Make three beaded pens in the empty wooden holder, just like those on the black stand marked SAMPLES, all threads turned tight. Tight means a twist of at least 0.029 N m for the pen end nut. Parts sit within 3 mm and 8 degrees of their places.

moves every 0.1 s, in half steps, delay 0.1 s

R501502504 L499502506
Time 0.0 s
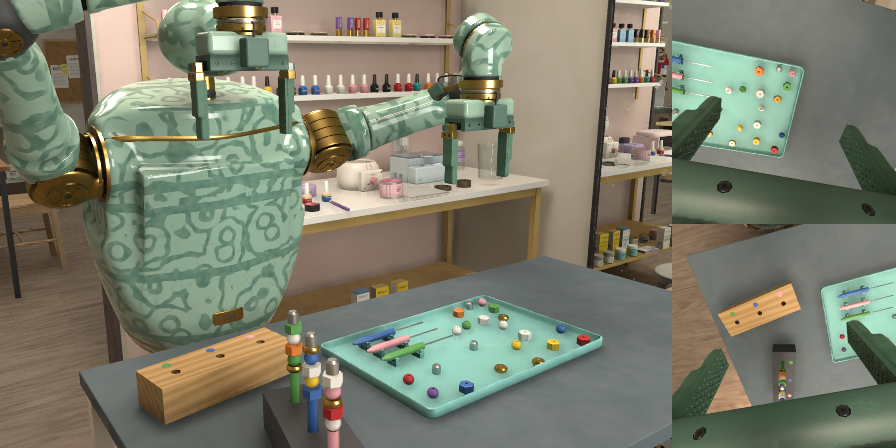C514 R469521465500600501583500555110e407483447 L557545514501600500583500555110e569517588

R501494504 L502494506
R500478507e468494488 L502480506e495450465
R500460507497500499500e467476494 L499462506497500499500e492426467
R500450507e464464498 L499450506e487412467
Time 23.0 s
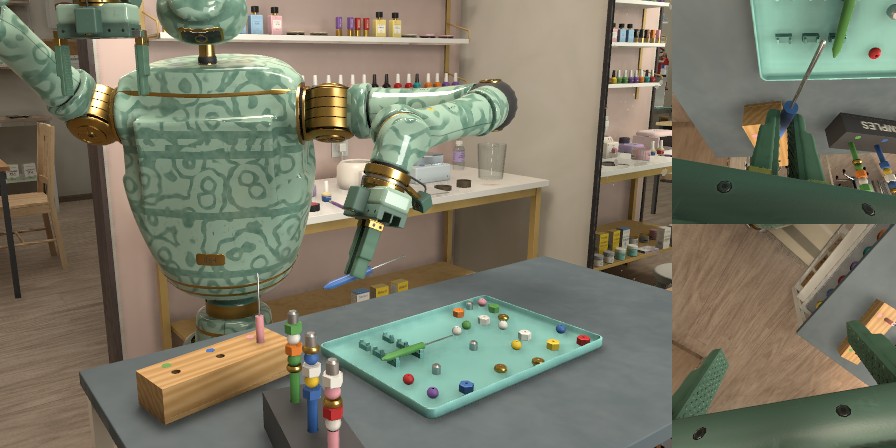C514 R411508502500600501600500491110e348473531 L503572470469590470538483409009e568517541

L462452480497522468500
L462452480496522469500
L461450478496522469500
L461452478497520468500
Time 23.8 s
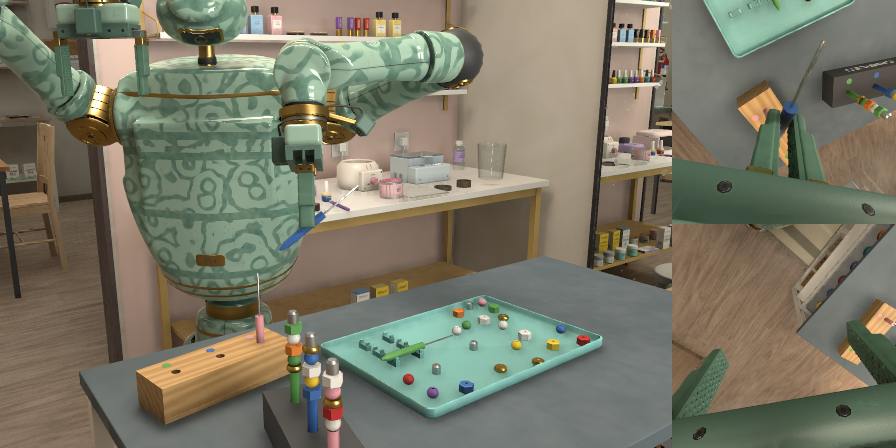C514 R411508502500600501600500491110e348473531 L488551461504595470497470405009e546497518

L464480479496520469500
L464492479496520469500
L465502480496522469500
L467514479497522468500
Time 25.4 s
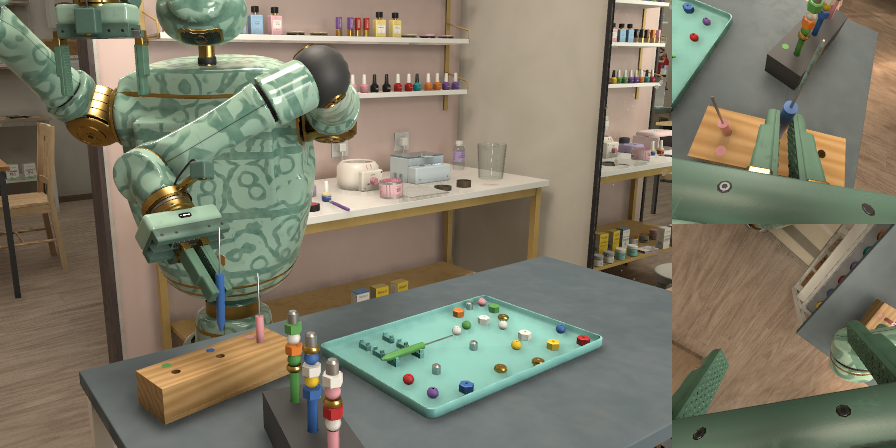C514 R411508502500600501600500491110e348473531 L461570444553563444428499430010e493505497

hold
hold
hold
hold
hold
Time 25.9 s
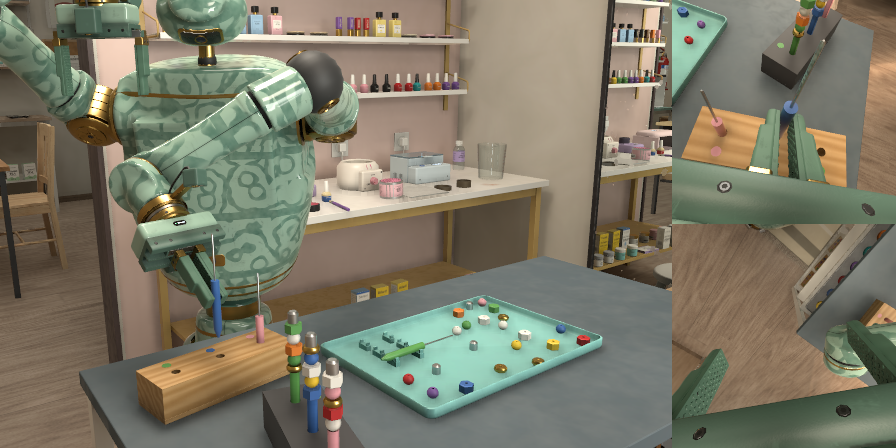C514 R411508502500600501600500491110e348473531 L460572444554561442427500432010e491506497

L503500501
hold
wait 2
L501514502
L501526502
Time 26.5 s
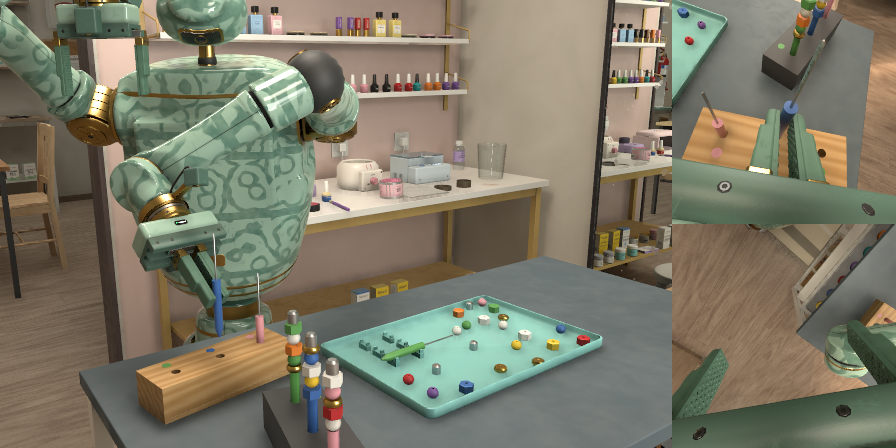C514 R411508502500600501600500491110e348473531 L460572444554561442427500432010e492506497

L500536500
L498538501501500502500
L499536503
L501532502
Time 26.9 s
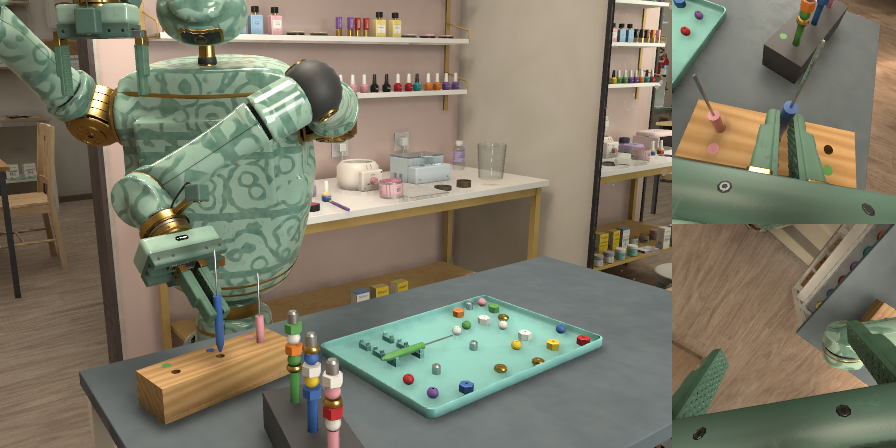C514 R411508502500600501600500491110e348473531 L460578444554562443427500432010e491510496

L501532502
L500536500
L501534502
L501528502
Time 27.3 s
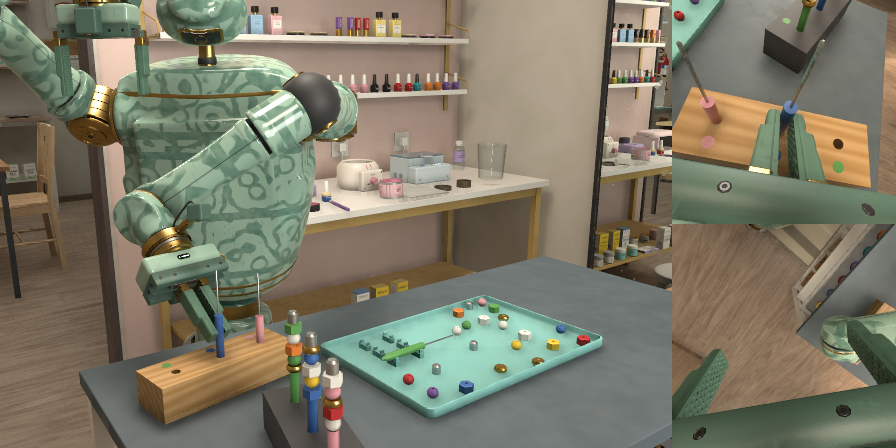C514 R411508502500600501600500491110e348473531 L460585444553562442427500432010e490515495

L501516502
hold
hold
hold
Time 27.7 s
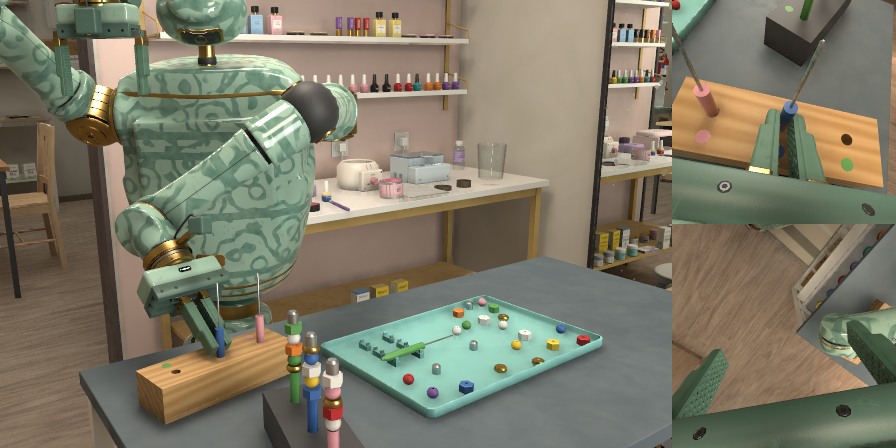C514 R411508502500600501600500491110e348473531 L460588444553562442427500432010e489517495

L501502502500500500517
hold
hold
hold
hold
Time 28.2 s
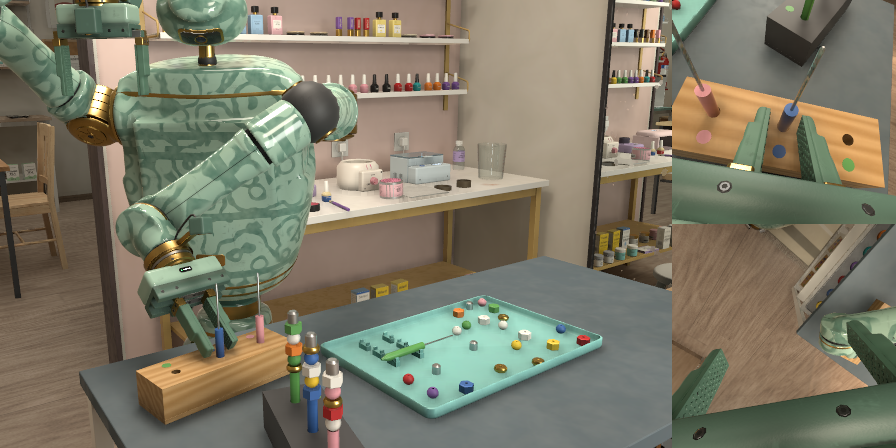C514 R411508502500600501600500491110e348473531 L460588444553562442427500432027e490517495

hold
hold
hold
L491490508
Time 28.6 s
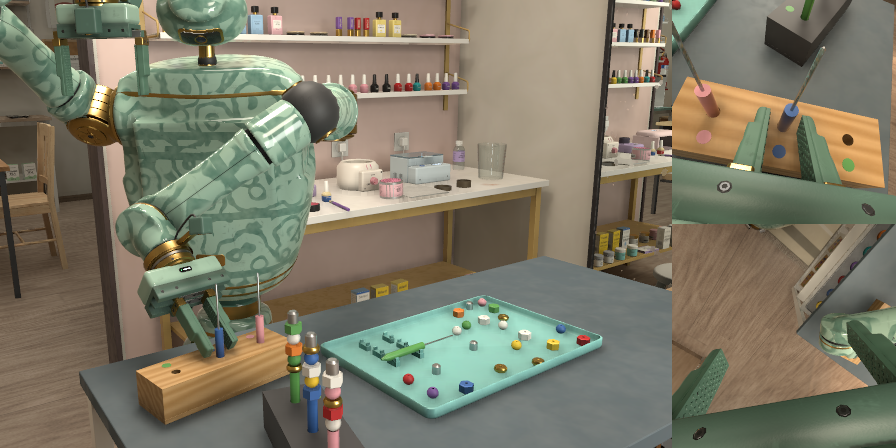C514 R411508502500600501600500491110e348473531 L460588444553562442427500432027e490517495

L482474517
L474446525
L473420528
L482400520
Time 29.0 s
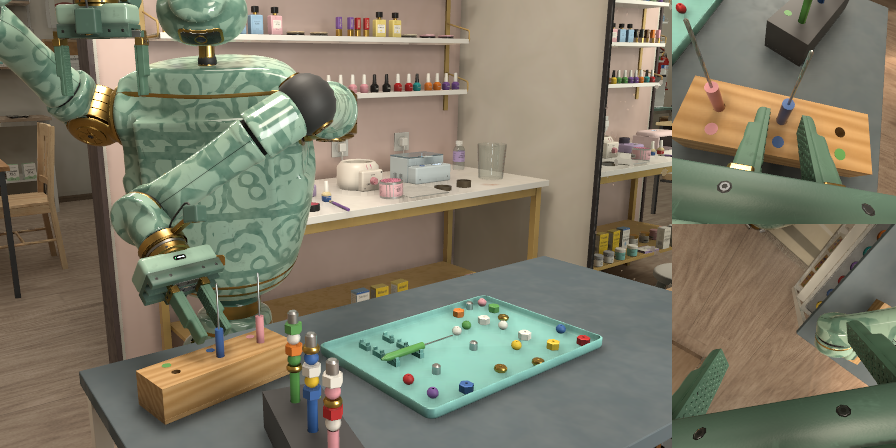C514 R411508502500600501600500491110e348473531 L457583447553562442427500432027e488513496

L494394509
L503404501
L508422502501496504500
L521450505502490513500
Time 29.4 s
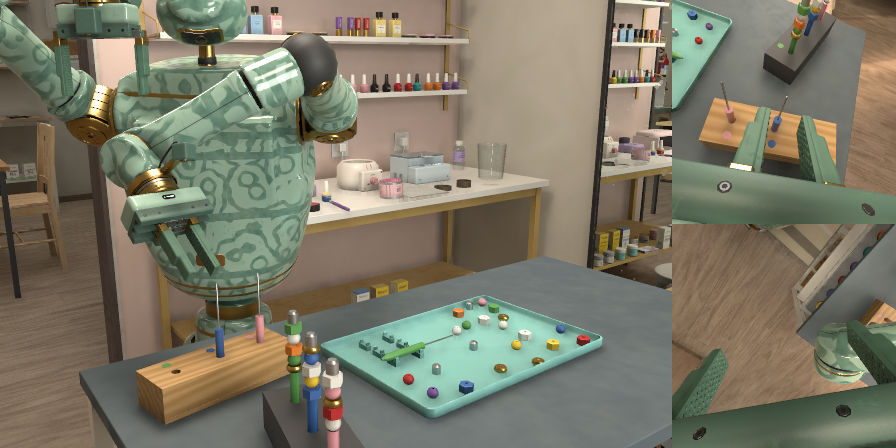C514 R411508502500600501600500491110e348473531 L455562449553562442427499432027e489498499

L536474510503484522500
L547492512503480529500
L552502513504478531500
L551506514504478531500
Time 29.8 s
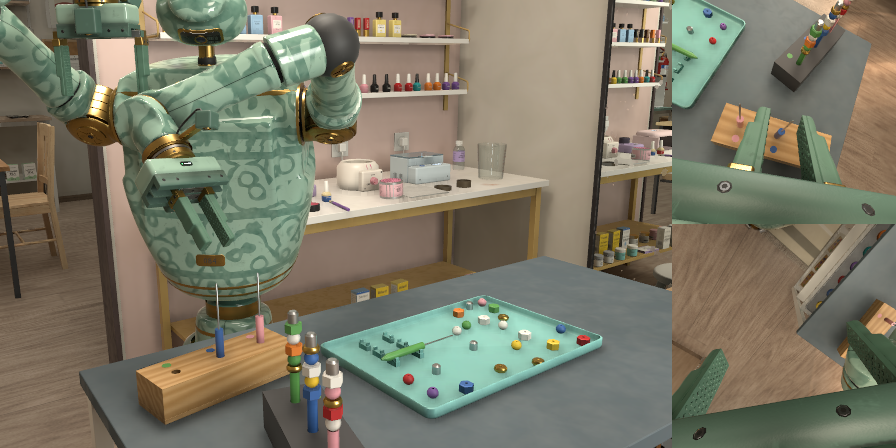C514 R411508502500600501600500491110e347473531 L461555451549570448434491425027e500492501

L549506512503478532495
L548504513503478532500
L549506512503478532500
L548506513504478531500
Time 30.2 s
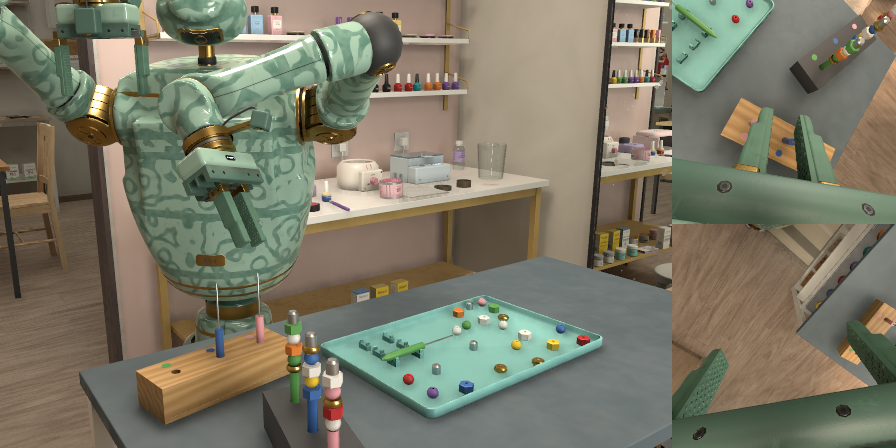C514 R411508502500600501600500491110e347473531 L472555453538582457450479416022e516492503

L548506513504478531500
L548504513504478531500
L549504512503478532500
L549504512503478532500
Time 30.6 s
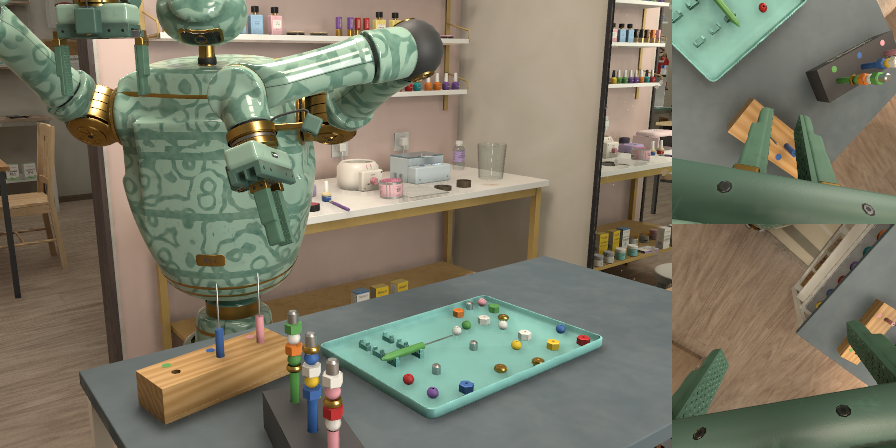C514 R411508502500600501600500491110e347473531 L482556456525590464470472409022e532495509

L548504513504478531500
L547504512504478531500
L547502512503478532500
L547504512503480532500
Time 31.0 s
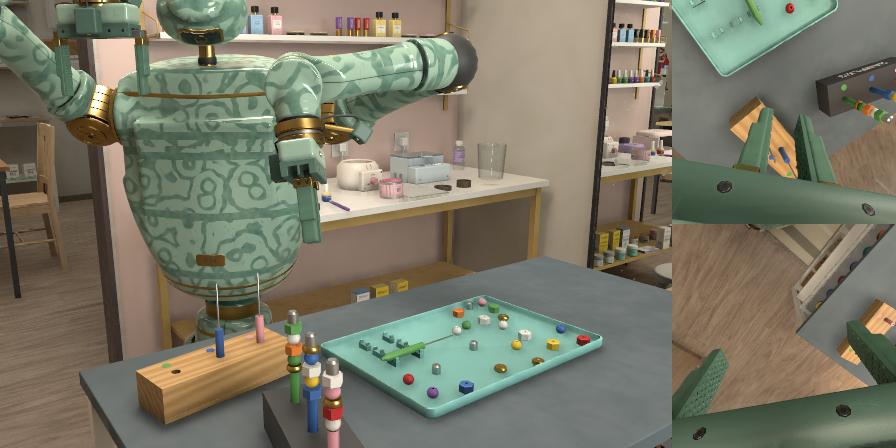C514 R411508502500600501600500491110e347473531 L492556458508595469491470405022e547500517

L547502512504480531500
L547502512504478531500
L546502510503478532500
L547502512504478534500
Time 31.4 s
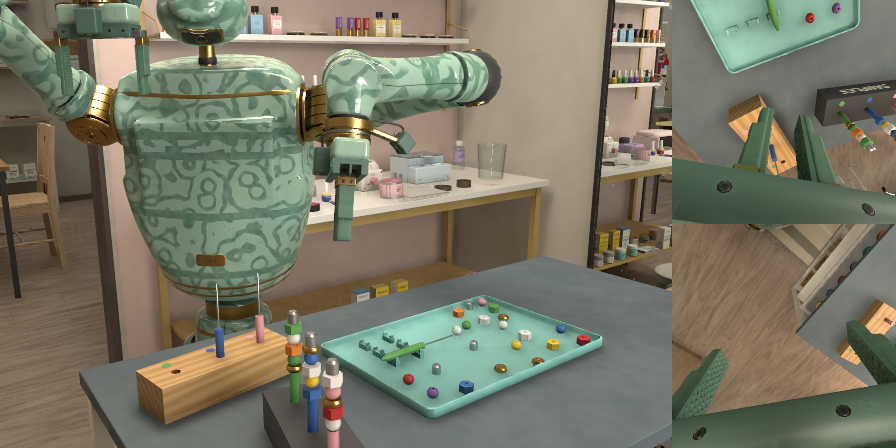C514 R411508502500600501600500491110e347473531 L502556460491595471513472405022e558507527

L548500511504478534500
L546500510504478531500
L546500510504478531500
L547500509503480532500
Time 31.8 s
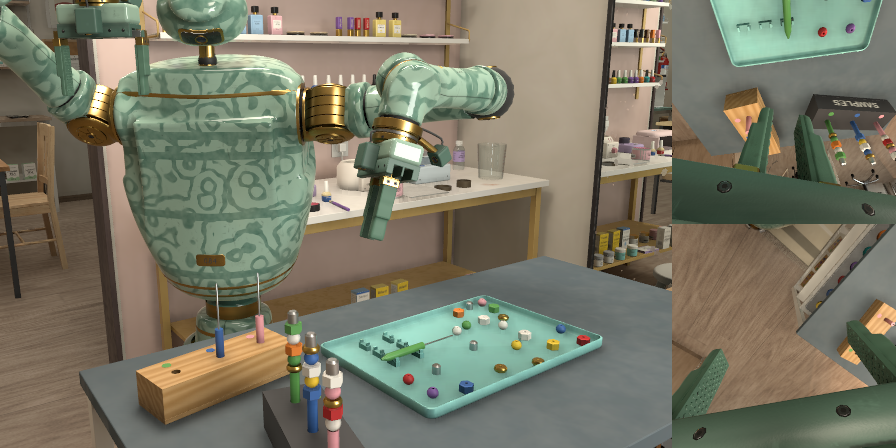C514 R411508502500600501600500491110e347473531 L511556462473592471533480408022e567513539

L547500509503480532500
L547502509503478532500
L544506508503480529500
L536522507501484523500
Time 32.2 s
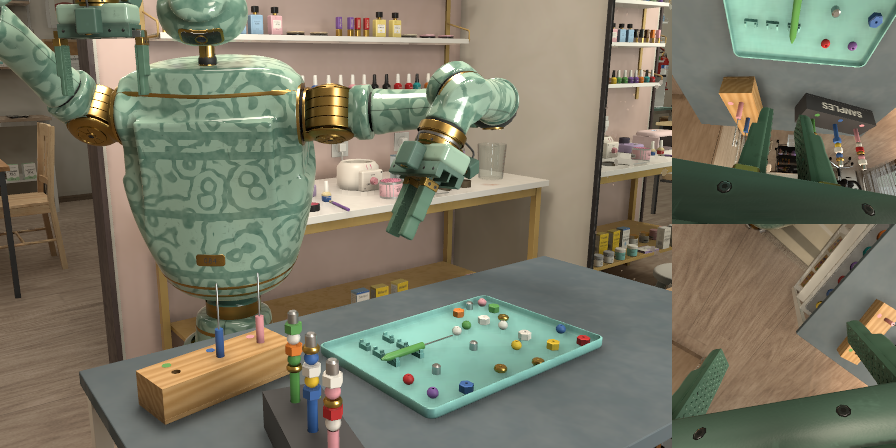C514 R411508502500600501600500491110e347473531 L521556464457584467550492414022e571519549

L522544504501488516500
L511574502
L504594502
L499606503500500500500
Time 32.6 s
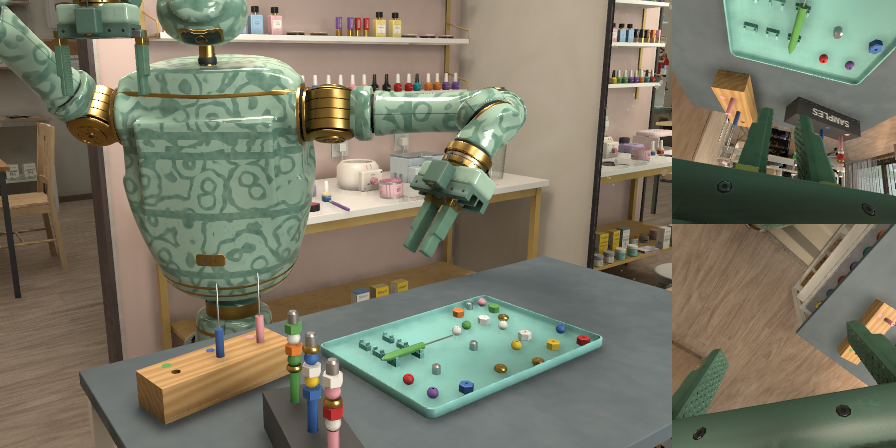C514 R411508502500600501600500491110e347473531 L527564464450579464558500419022e573522555

L499604503
L499582503
L498554501
L500528500
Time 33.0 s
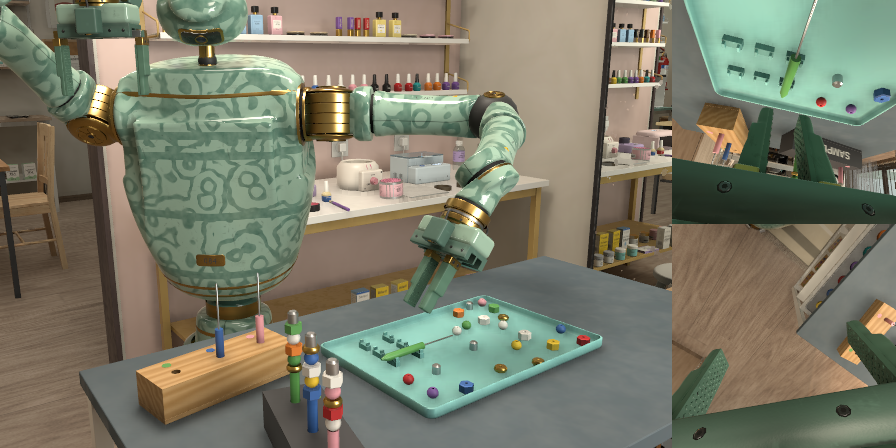C514 R411508502500600501600500491110e348473531 L527584464449579465558500419022e573524553

hold
hold
hold
L493514497e499494491
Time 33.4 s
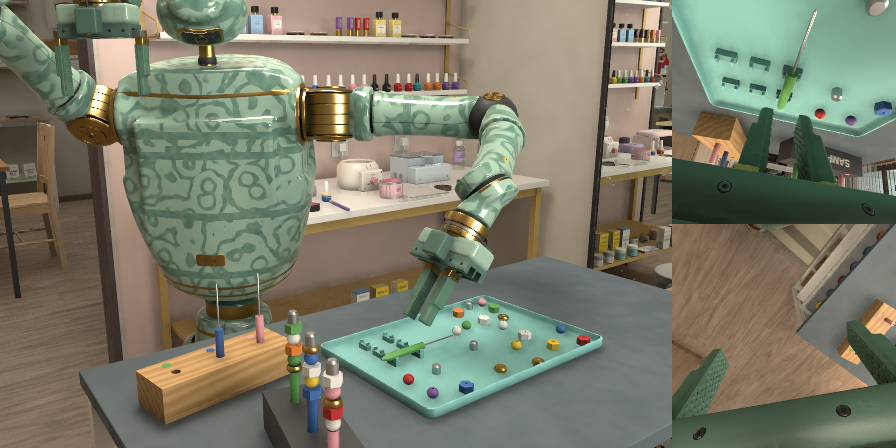C514 R411508502500600501600500491110e348473531 L527587464450579464558500419022e572525552

L488526493e495492482
L486538490
L486548490
L491542494
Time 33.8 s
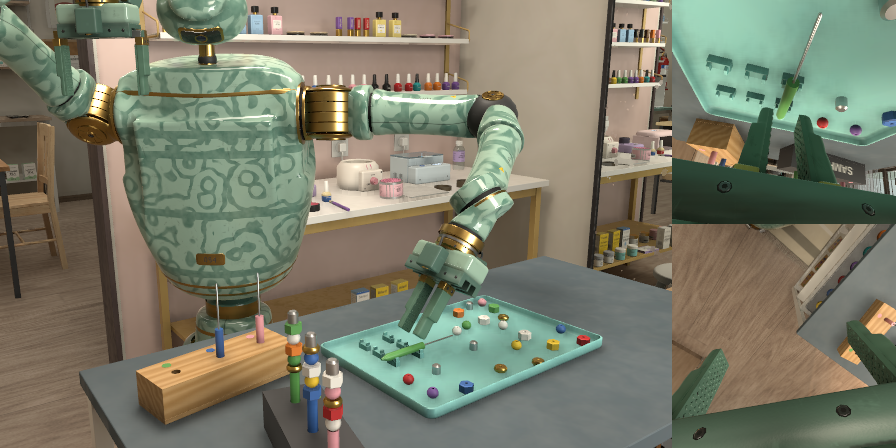C514 R411508502500600501600500491110e347472531 L524593463450579464558500418022e571524548

L496530498
L501516502500500500500
hold
hold
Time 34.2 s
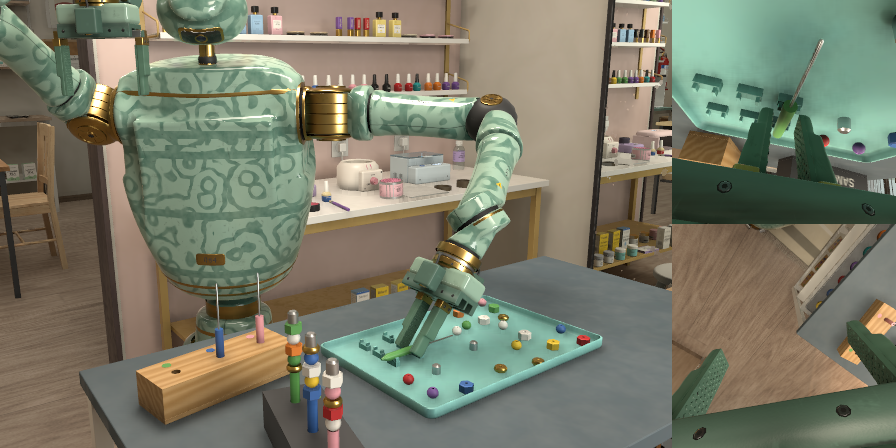C514 R411508502500600501600500491110e347473531 L524598462450579465558500418022e570525545

L498502501500500500479
hold
hold
hold
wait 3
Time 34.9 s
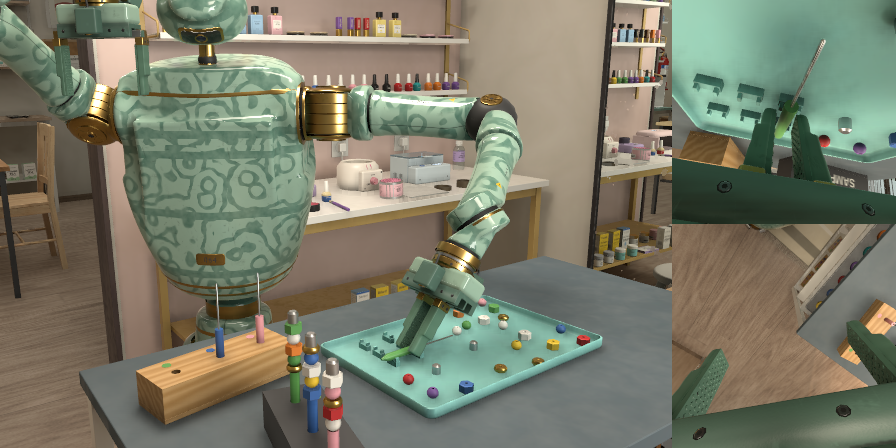C514 R411508502500600501600500491110e347473531 L523598462450579465558500418010e570525545

hold
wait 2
L500486500
L500468500
L492442498499504496500
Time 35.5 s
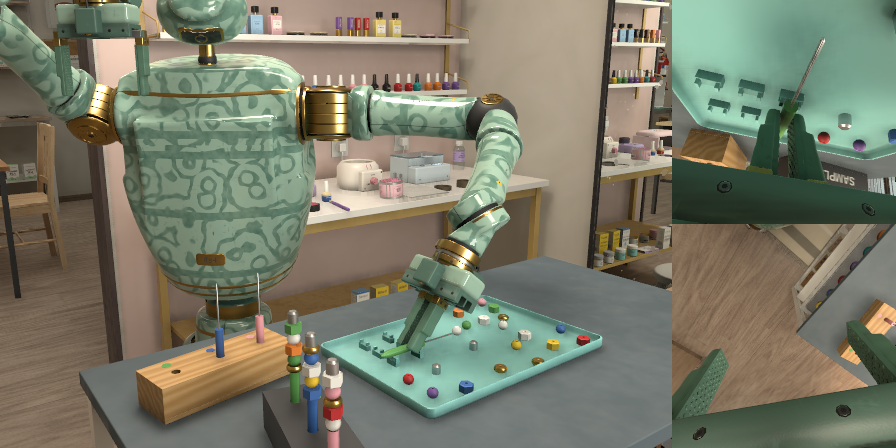C514 R411508502500600501600500491110e347473531 L523596462450579465558500418010e570525546

L479424495498508489500
L462426490498512479500
L447438486498518472500
L437450482499522470500e475462442
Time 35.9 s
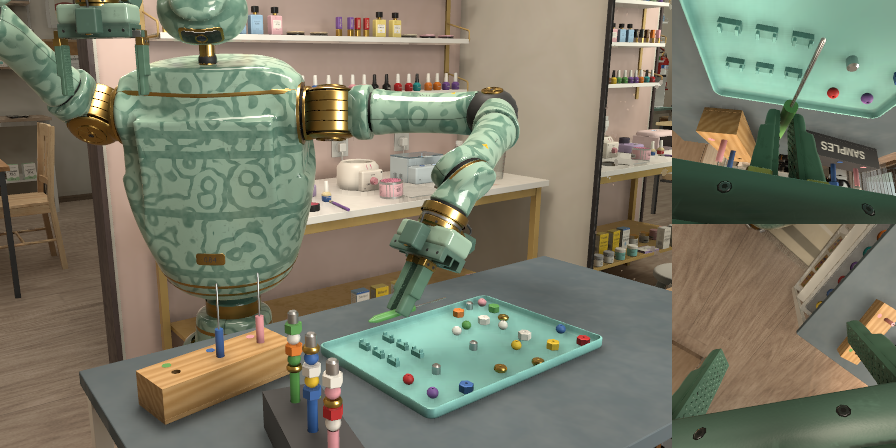C514 R411508502500600501600500491110e347472531 L518582461456583467552494415010e571522546

L437458482497522468500e469454441
L439458481496520469500
L438458484496522469500
L437458482497522468500
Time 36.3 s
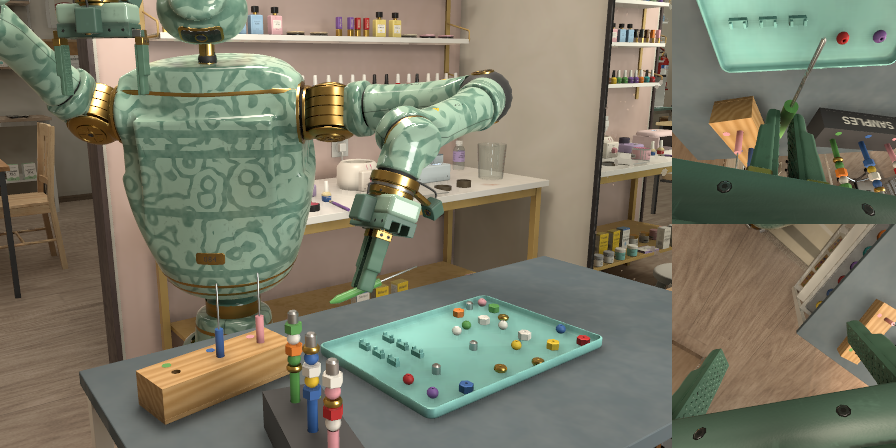C514 R411508502500600501600500491110e347472531 L505572457471591470536482408010e564514534

L436458481497522468500
L437458482497520468500
L438458484496522469500e427440446
L437456482495522467500
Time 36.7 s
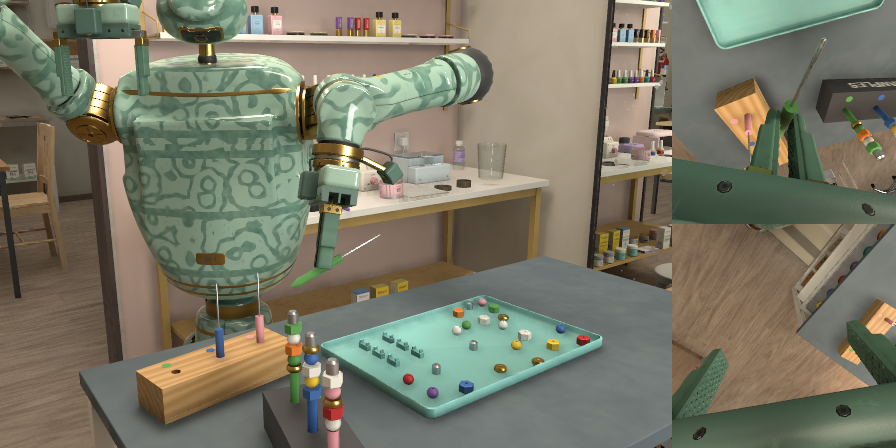C514 R411508502500600501600500491110e347472531 L492563454488595472516474405010e553505521

L439456481496522469500
L439456481497520468500
L437456482497522468500
L437458482496522469500
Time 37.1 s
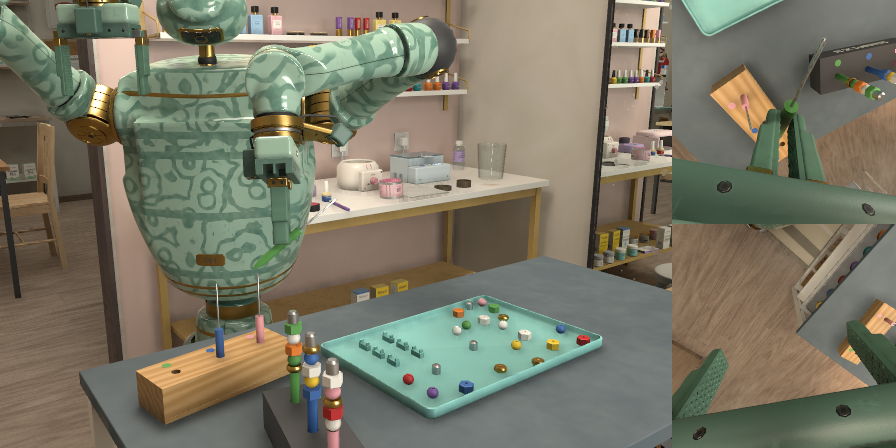C514 R411508502500600501600500491110e348473531 L479554450506595470494470405010e536494511

L439460481496522469500
L443468481496522469500
L444478482496520469500
L448494484495520467500
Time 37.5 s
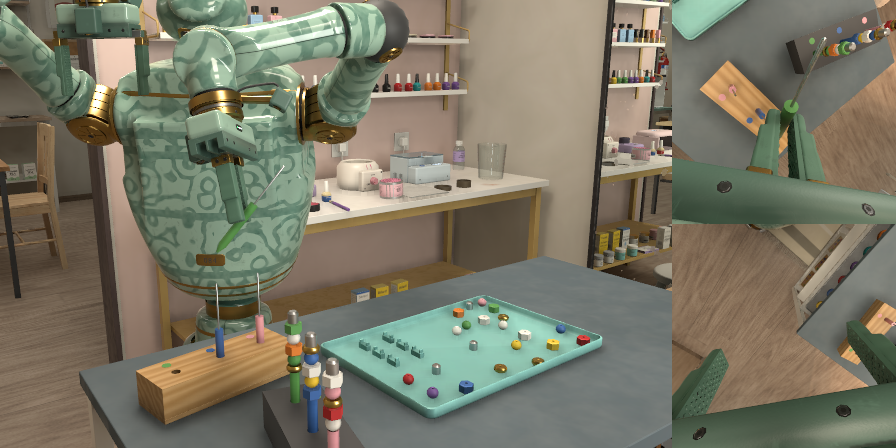C514 R411508502500600501600500491110e348473531 L467546446522591465473472408010e517487506

L451508485495522467500
L455522484496522469500
L460534484496522469500
L462550487497522468500
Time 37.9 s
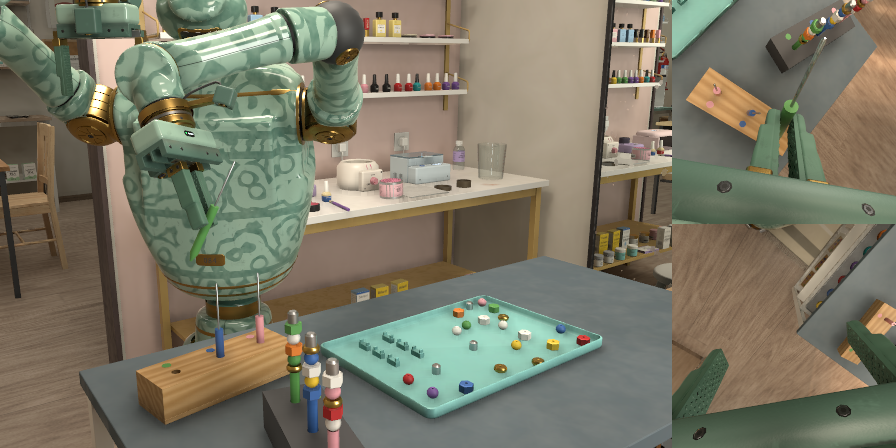C514 R411508502500600501600500491110e348473531 L457548442537583459453478414010e500488503

L465560488496522469500
L465568488496522469500
L468572488496522469500
L469568490496520469500
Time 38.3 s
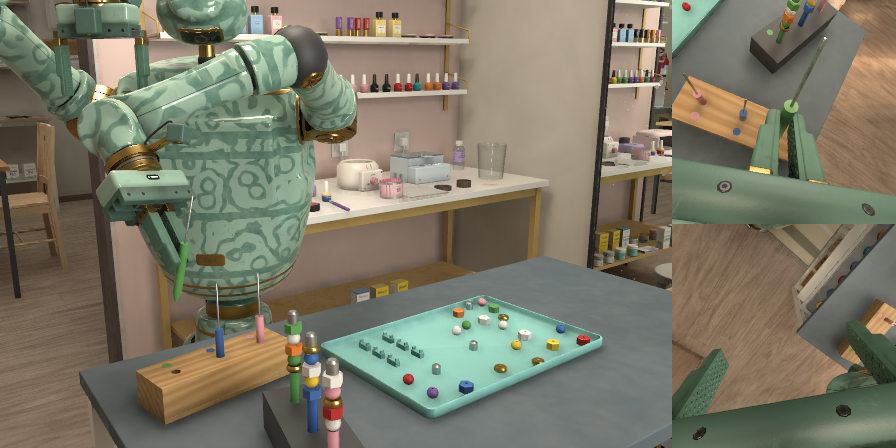C514 R411508502500600501600500491110e348473531 L449560439548573451437489423010e485497500

L472560490496518473500
L478544493496514481500
L488530496497510488500e486532497
L494516499498506494500
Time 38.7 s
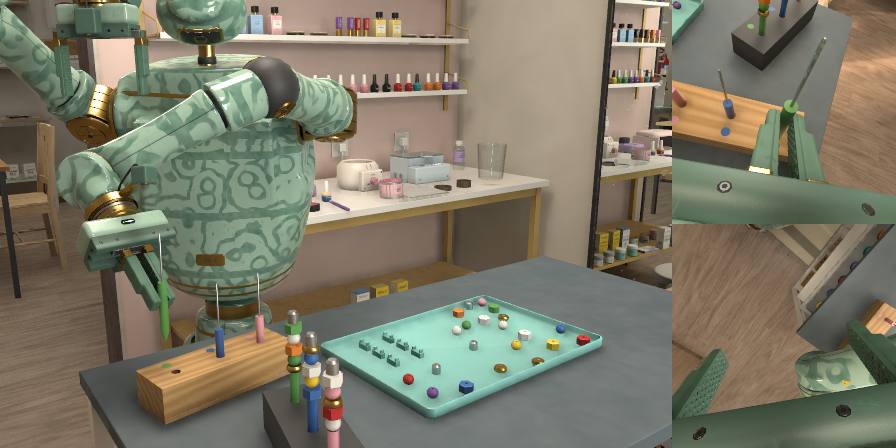C514 R411508502500600501600500491110e348473531 L444571438554562443428499431010e474508499

hold
hold
hold
L512504489
L521510481
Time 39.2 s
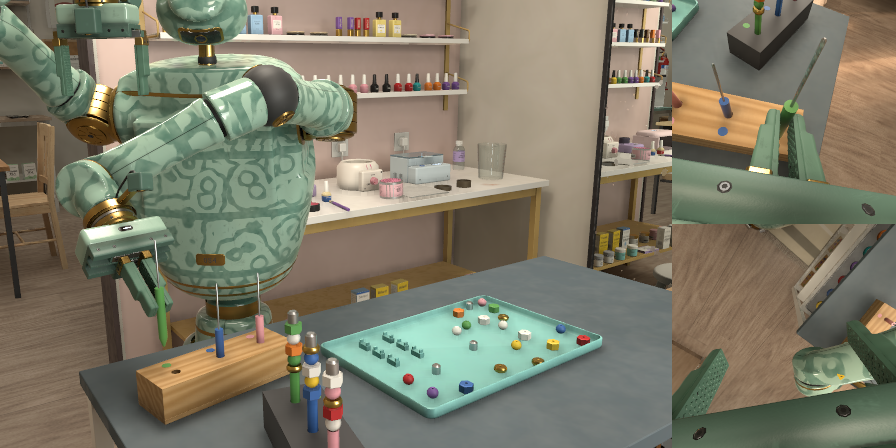C514 R411508502500600501600500491110e347473531 L443572437554561442426500432010e474511499

L523526477
L519540482498500501500
L512540489
L505538497e508532494
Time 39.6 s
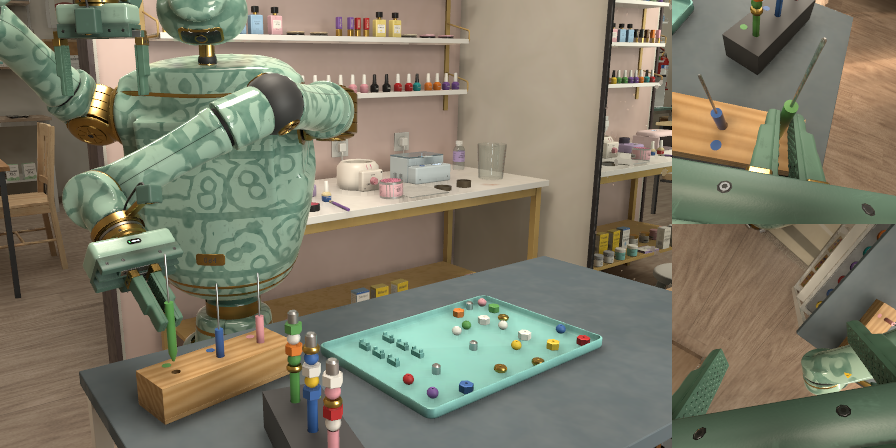C514 R411508502500600501600500491110e347473531 L447576433554561442427500432010e476515498

L500536500
L501538502
L501538502
L501532502
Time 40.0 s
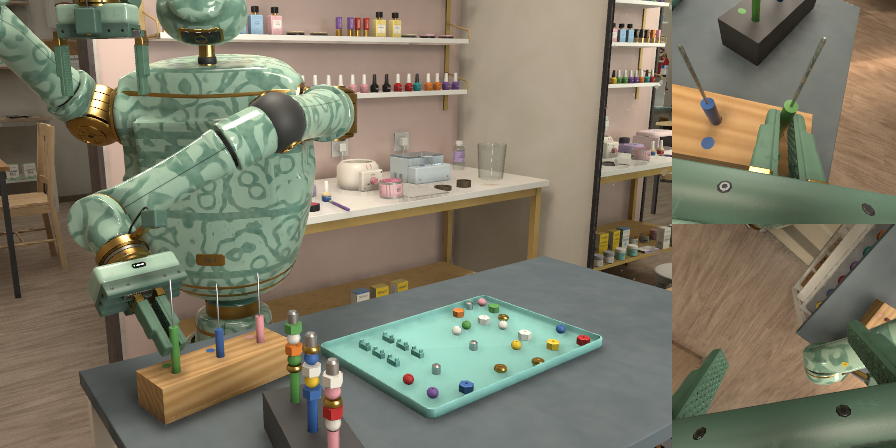C514 R411508502500600501600500491110e347473531 L448584433553561442427499432010e477522497

L501520502
hold
hold
hold
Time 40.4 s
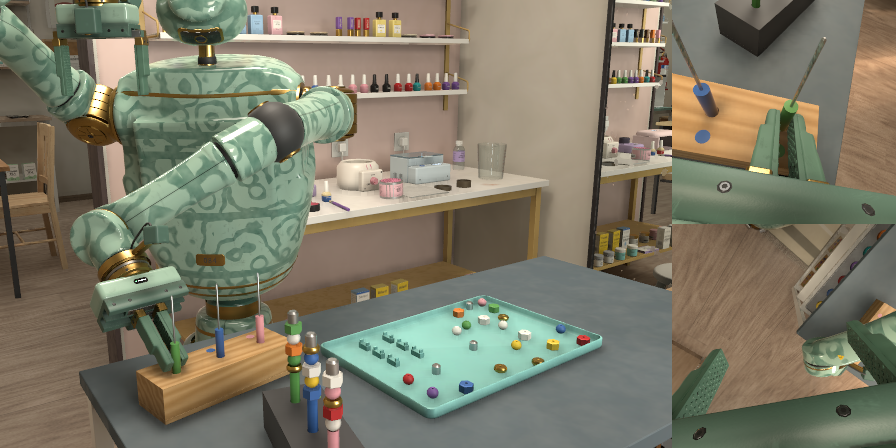C514 R411508502500600501600500491110e347473531 L448588433553561441426499432010e476525497

L501502502500500500517
hold
hold
hold
L498500501
